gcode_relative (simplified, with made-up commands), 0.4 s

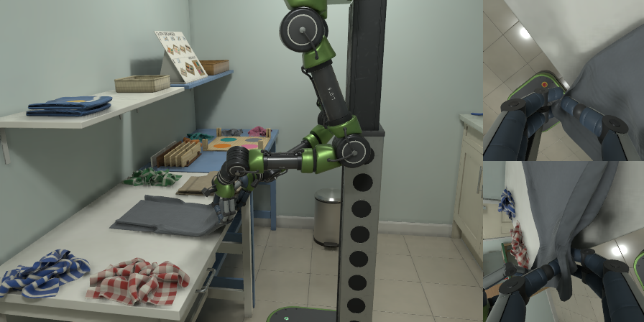R 341 58 866, 46 63 -63, -26 -58 -77, 0, tips 0 -6 142, 12 11 145, -12 11 145. L 338 200 872, 9 0 -100, 74 -67 7, 0, tips 0 5 141, 12 -9 145, -12 -6 144. Base. Camera 4 1472 1451, 19 -94 -28, -98 -19 -3

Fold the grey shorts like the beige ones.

T1 G91 G1 X33.2 Y0.3 Z34.9 A-7.4 B5.1 C-3.1 S0.0
T2 G91 G1 X32.7 Y1.2 Z32.0 A0.1 B-0.5 C-0.5 S0.0
